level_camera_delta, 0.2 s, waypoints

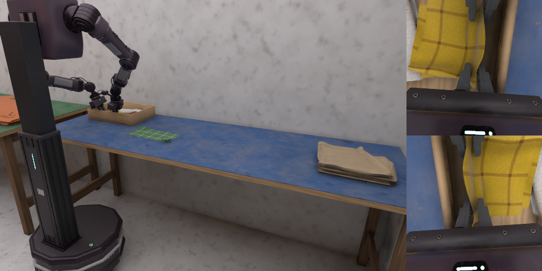R -605 537 1836, -21 93 29, 40 -19 90, 11. L -690 536 1874, 36 93 4, -39 19 -90, 11. Base. Camera 576, 0 35 94, 100 0 0

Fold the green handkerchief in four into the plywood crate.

R499492497 L498491497 B500500500
